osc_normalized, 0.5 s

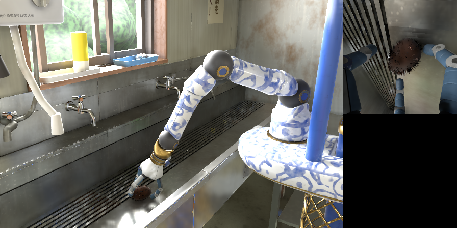R 508 351 44, 42 17 -89, -79 55 -26, 92, tips 0 -53 146, 47 27 146, -47 27 146. Camera -205 1181 716, 54 -78 -31, -82 -57 0

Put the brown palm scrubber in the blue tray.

[0.002, 0.002, -0.015, 0.000, 0.000, 0.000, -0.23, 0.000, 0.025, 0.000, -0.022, -0.011, 0.006, 0.023, -0.011, 0.006]
